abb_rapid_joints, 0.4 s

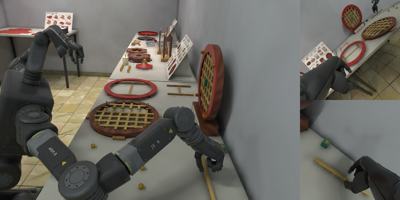R joints 102 76 -61 89 62 -78 39, 601 -541 41, 5 -3 -100, 87 -49 5, 13, tips 15 27 125, 15 66 126, 7 44 74, -10 40 66, -21 39 60. L joints 126 100 -64 99 122 -91 -30, 399 473 155, 13 -11 -99, -76 63 -17, 15, tips 15 -26 124, 15 -69 125, 6 -43 74, -10 -40 66, -22 -39 59. Torso joints 70. Base. Camera 152 -955 547, 43 80 -42, 89 -46 4
T_ROB_R: MoveAbsJ [101.8,76.3,-60.8,89.2,61.8,-78.3,39.1], vmax, fine, tool0;
T_ROB_R: g_MoveTo 12.9;
T_ROB_R: Set_thumb [15.0,27.1,124.6];
T_ROB_R: Set_index [15.3,66.1,125.9];
T_ROB_R: Set_middle [6.6,43.8,74.2];
T_ROB_R: Set_ring [-9.6,40.1,65.7];
T_ROB_R: Set_little [-21.0,39.1,59.6];
T_ROB_L: MoveAbsJ [125.8,100.4,-63.9,98.8,122.2,-90.9,-29.7], vmax, fine, tool0;
T_ROB_L: g_MoveTo 15.4;
T_ROB_L: Set_thumb [15.3,-25.6,124.5];
T_ROB_L: Set_index [15.1,-68.7,125.3];
T_ROB_L: Set_middle [6.0,-43.2,74.3];
T_ROB_L: Set_ring [-10.1,-40.4,65.9];
T_ROB_L: Set_little [-21.7,-38.9,59.5];
Set_torso [69.7];
Set_base [0.0,0.0,0.0];

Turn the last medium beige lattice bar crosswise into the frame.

T_ROB_R: MoveAbsJ [98.8,77.6,-61.6,90.7,61.4,-75.1,41.0], vmax, fine, tool0;
T_ROB_R: g_MoveTo 0.4;
T_ROB_R: Set_thumb [15.1,35.0,124.6];
T_ROB_R: Set_index [16.3,55.2,126.0];
T_ROB_R: Set_middle [6.6,43.9,74.4];
T_ROB_R: Set_ring [-9.7,40.0,65.4];
T_ROB_R: Set_little [-20.7,39.2,59.6];
T_ROB_L: Set_thumb [15.3,-25.3,124.5];
T_ROB_L: Set_index [14.9,-68.3,125.2];
T_ROB_L: Set_middle [6.0,-43.4,74.7];
T_ROB_L: Set_ring [-10.1,-40.4,65.8];
T_ROB_L: Set_little [-21.0,-39.1,58.6];
Set_base [0.1,0.1,0.0];
